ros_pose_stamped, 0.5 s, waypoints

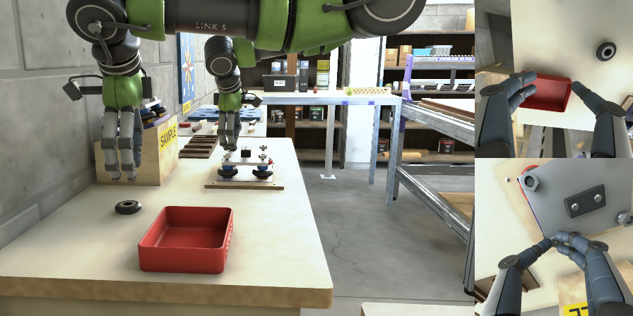R 582 -95 70, -1 1 -100, -5 100 1, 6, tips 0 -12 144, 12 11 146, -12 11 145. L 558 368 131, 0 0 -100, 37 -93 0, 54, tips 0 36 145, 12 -35 146, -12 -35 146. Base. Camera 176 871 291, 36 -90 -24, -93 -37 0
right_pose: {position: {x: 0.5816, y: -0.0955, z: 0.0698}, orientation: {x: 0.023, y: -1.000, z: -0.003, w: 0.004}}
right_gripper: {position: 0.0059}
right_thumb: {thumb_x: 0.0000, thumb_y: -0.0116, thumb_z: 0.1437}
right_index: {index_x: 0.0115, index_y: 0.0114, index_z: 0.1456}
right_middle: {middle_x: -0.0115, middle_y: 0.0114, middle_z: 0.1453}
left_pose: {position: {x: 0.5584, y: 0.3676, z: 0.1310}, orientation: {x: 0.982, y: 0.190, z: -0.002, w: 0.000}}
left_gripper: {position: 0.0535}
left_thumb: {thumb_x: 0.0000, thumb_y: 0.0359, thumb_z: 0.1454}
left_index: {index_x: 0.0115, index_y: -0.0347, index_z: 0.1465}
left_middle: {middle_x: -0.0115, middle_y: -0.0347, middle_z: 0.1465}
base: {forward: 0.0000, left: 0.0000, turn_left: 0.000}

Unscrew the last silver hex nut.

right_pose: {position: {x: 0.5830, y: -0.0935, z: 0.0695}, orientation: {x: 0.582, y: -0.813, z: 0.000, w: 0.002}}
right_gripper: {position: 0.0000}
right_thumb: {thumb_x: 0.0000, thumb_y: 0.0005, thumb_z: 0.1383}
right_index: {index_x: 0.0115, index_y: 0.0015, index_z: 0.1417}
right_middle: {middle_x: -0.0115, middle_y: 0.0035, middle_z: 0.1423}
left_pose: {position: {x: 0.5583, y: 0.3676, z: 0.1310}, orientation: {x: 0.982, y: 0.190, z: -0.001, w: 0.000}}
left_gripper: {position: 0.0540}
left_thumb: {thumb_x: 0.0000, thumb_y: 0.0362, thumb_z: 0.1454}
left_index: {index_x: 0.0115, index_y: -0.0344, index_z: 0.1466}
left_middle: {middle_x: -0.0115, middle_y: -0.0344, middle_z: 0.1466}
base: {forward: -0.0002, left: 0.0000, turn_left: 0.000}
